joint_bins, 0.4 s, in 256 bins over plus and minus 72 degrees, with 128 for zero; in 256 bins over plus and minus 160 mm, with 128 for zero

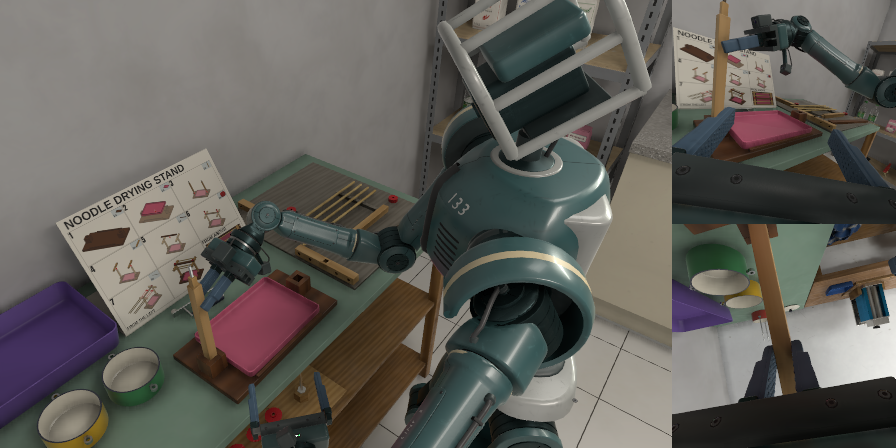R joints 29 -6 -12 86 48 -69 132, 573 43 211, 41 81 -42, -89 45 0, 19. L joints 60 55 -124 92 49 62 3, 387 146 123, 38 -92 12, -92 -39 -3, 110. Torso joints 457. Base. Camera 194 700 932, 13 -79 -60, -99 -16 -1

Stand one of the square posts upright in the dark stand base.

127 129 127 127 130 131 127 0 128 128 128 128 128 128 128 255 128 128 128 128
